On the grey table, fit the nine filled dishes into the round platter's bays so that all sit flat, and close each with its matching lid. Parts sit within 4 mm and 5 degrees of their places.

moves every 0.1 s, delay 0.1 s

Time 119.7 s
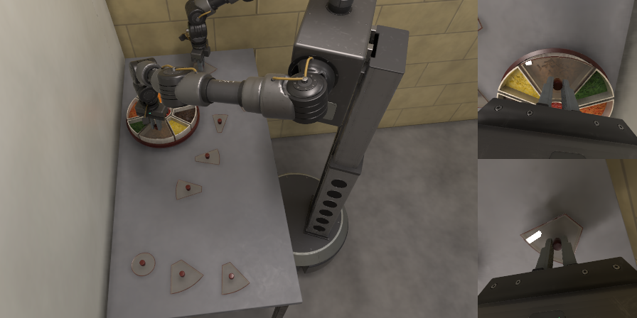C557 R457811576499600500524500597016e509710583 L419798478499600498403500525016e456700440

hold
L500502500500500500500
hold
hold
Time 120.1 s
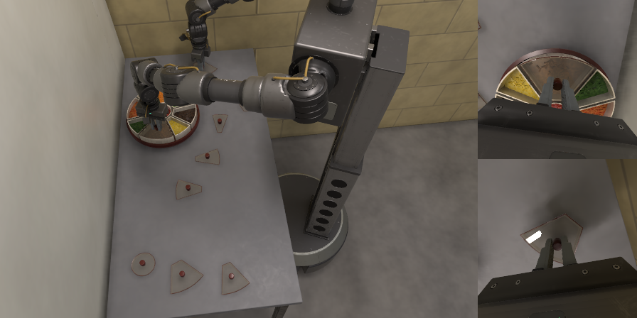C557 R457811576499600500524500597016e509710583 L419798478499600496403500525016e456700442

hold
L500502499500500499512
hold
hold
hold
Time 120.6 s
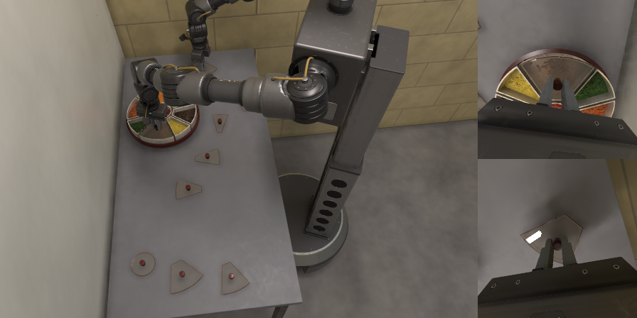C557 R457811576499600500524500597016e509710583 L419798478499600497403500525019e456700442

hold
hold
R500498500 L500497501500500500516
R500492500 L500491501501500500500
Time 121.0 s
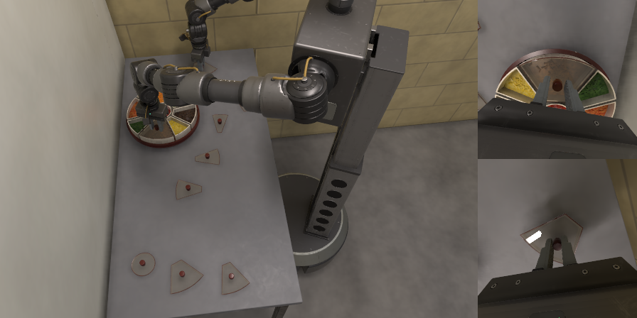C557 R457811576499600500524500597016e509710583 L419799478500600497403500525035e457701442

R500481500 L501480498
R500468500 L504467493502500500500
R500457496500497500500e501472516 L510466480
R498451492500493500500e498467512 L520477461502500500500e481480435
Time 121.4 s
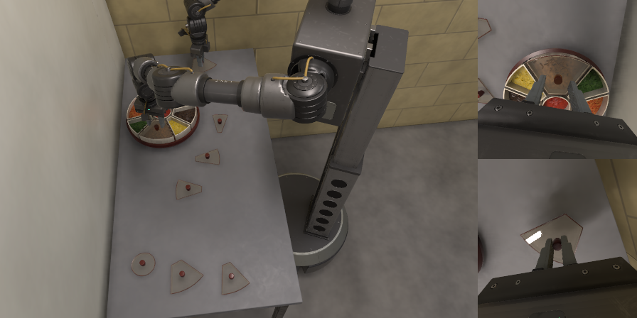C557 R457802576499600500524500597016e510706586 L419790477499600498403500525044e453695436

R495457482500485500500 L527492446e488489425
R490472471500475499500 L529499441e494495428
R487486463500466499500 L530502440501500499494e500499431
R485495462500463499500 L531502440
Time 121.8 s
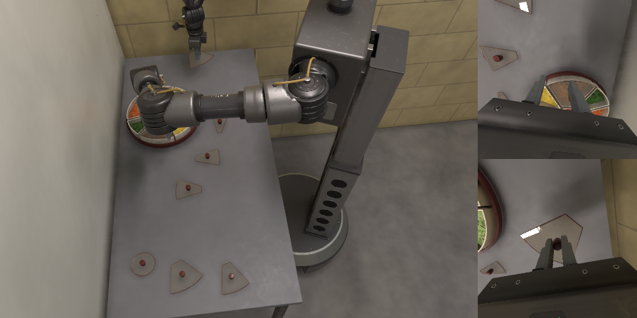C557 R454788568499600500499500600016e508695588 L430786457498600500403499525044e448690409

R486499463500464500500 L531502440
R487500463500465500500 L531502441
R487500462500464501500 L531501441
R486499462500464501500 L531501441
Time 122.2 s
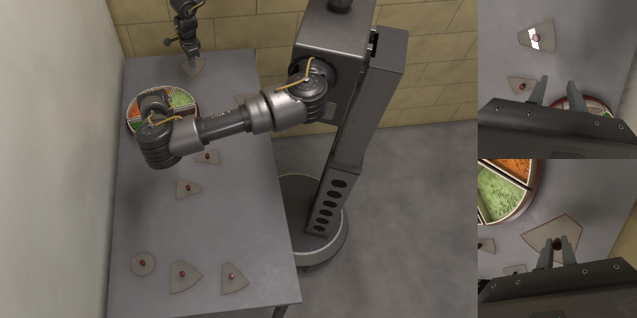C557 R449787553500600500451500587016e500693577 L442786433499600501403499525038e452690383

R486499461500464500500 L530502441e524496444
R486499462501464500500 L530502441
R487500462501464500500 L530501441
R487500462500464501500 L530501441
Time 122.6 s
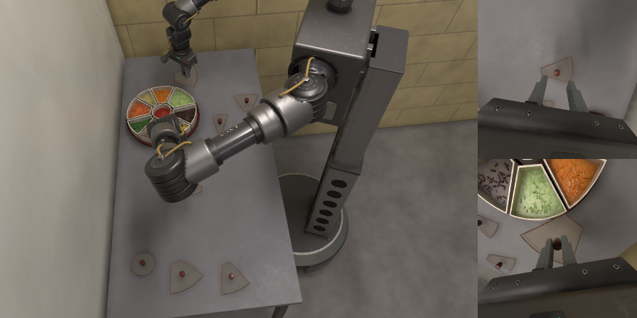C557 R443787538500600501415500552016e493691563 L454787410499600501403499525038e461689360

R487499463500464500500 L531501441
R486499463500464500500 L531501441
R488505468500469500500 L530501441
R491515477500478501500 L530502441
